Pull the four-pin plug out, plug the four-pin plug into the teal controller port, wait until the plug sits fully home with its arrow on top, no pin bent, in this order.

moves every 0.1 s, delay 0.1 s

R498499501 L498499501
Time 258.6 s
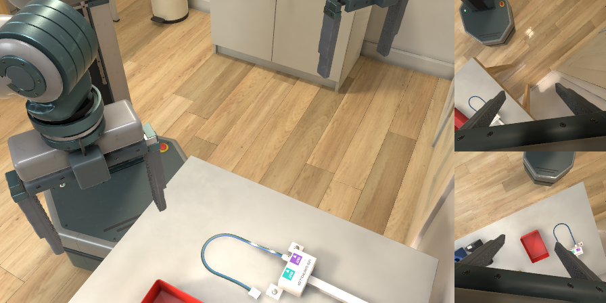C546 R459615330500600500588500547128e380567357 L557612415500600500588500547128e562568497

B504500500
B513500500
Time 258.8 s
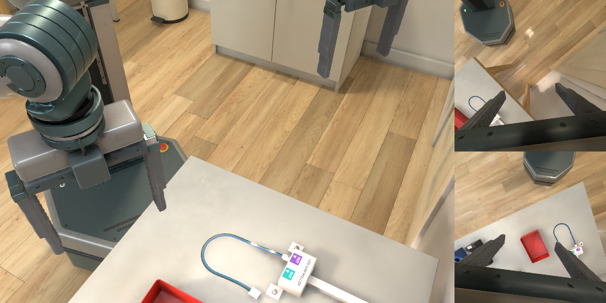C546 R459615330500600500588500547128e380567357 L557612415500600500588500547128e562568497

L500499499 B524500500
B534500500
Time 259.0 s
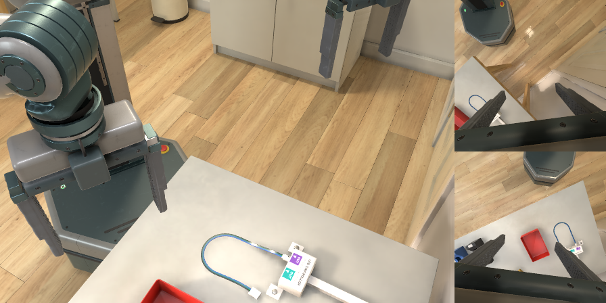C546 R460615328500600500588500547128e381567355 L558612413500600500588500547128e563568495

B540500500
B542500499
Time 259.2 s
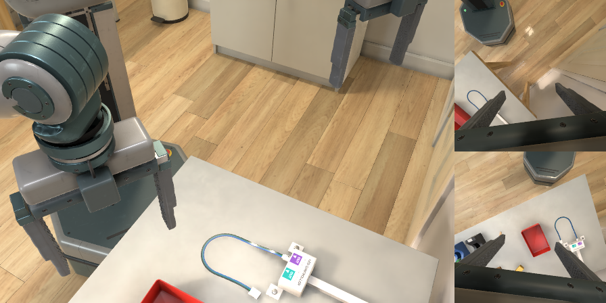C546 R465615320500600500588500547128e385567350 L562612405500600500588500547128e566568489

B539500499
B532500500
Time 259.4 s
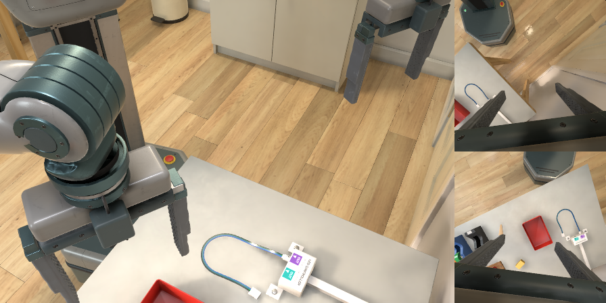C546 R469616311499600500588500547128e389567342 L566613396499600500588500547128e571568480

B521500500
hold
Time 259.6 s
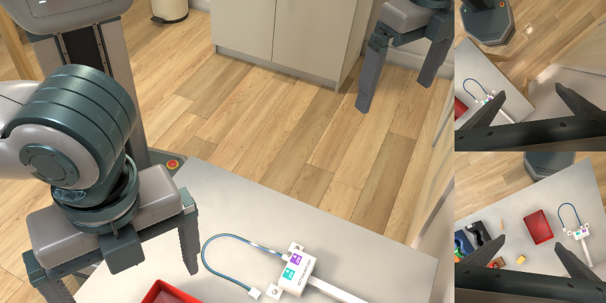C546 R472616306500600500588500547128e392567335 L569613391500600500588500547128e574568474

hold
hold
